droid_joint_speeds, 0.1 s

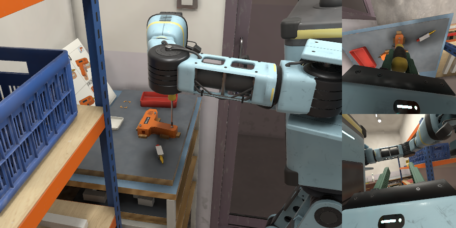R joints 5 19 -30 129 -58 42 -86, 259 10 1135, 6 87 48, 100 -9 3, 52. L joints 101 14 -86 86 -89 95 -116, 465 24 1078, 0 1 -100, 14 99 1, 29. Torso joints 509. Base. Camera 16 989 1571, 37 -79 -49, -91 -42 0

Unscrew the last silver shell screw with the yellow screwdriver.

[0.00, 0.00, 0.00, 0.00, 0.00, 0.00, 0.00, 0.53, -0.03, 0.02, -0.01, 0.01, -0.01, -0.02, 1.05, 1.00, 0.000, 0.000, 0.000, 0.00]
